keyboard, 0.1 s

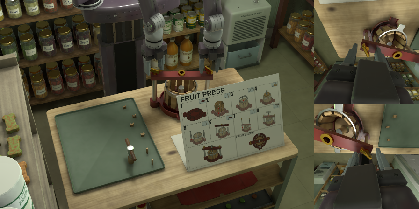R -7 1087 1338, 0 100 0, -85 0 -53, 54. L 219 1088 1340, 0 100 0, -100 0 -10, 54. Base. Camera 2173, 0 69 72, 100 -1 0

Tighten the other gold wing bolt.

R> q13 L> q13
